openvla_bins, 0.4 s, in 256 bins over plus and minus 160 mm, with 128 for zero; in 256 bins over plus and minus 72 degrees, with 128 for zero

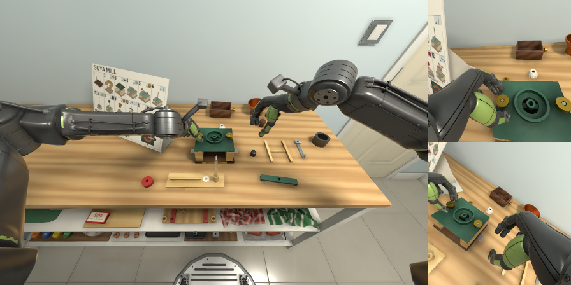R 144 -50 484, -25 71 66, -18 -71 68, 40, tips 15 19 124, 24 74 125, 7 75 125, -10 41 66, -21 39 59. L -62 -29 587, 43 48 77, 40 66 -64, 41, tips 15 -19 124, 24 -75 125, 5 -77 125, -10 -41 66, -21 -40 59. Base. Head 0 46. Camera 498, 0 -70 -72

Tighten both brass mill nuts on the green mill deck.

152 126 102 133 107 92 105 128 128 128 128 128 128 128 128 128 128 128 128 128 128 128 129 128 127 128 110 109 106 128 128 128 128 128 128 129 130 128 128 128 128 128 128 128 128 128 128 128 128
